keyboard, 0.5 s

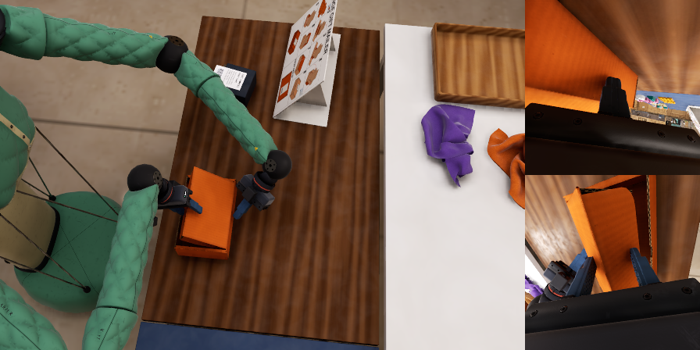R -206 1329 498, 44 90 -5, -89 44 8, 52. L -70 1419 517, -57 65 -51, 67 1 -74, 0. Base. Camera 1480, 0 91 42, 100 0 0

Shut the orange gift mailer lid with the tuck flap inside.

R> a10 f33 w1 l3 z5
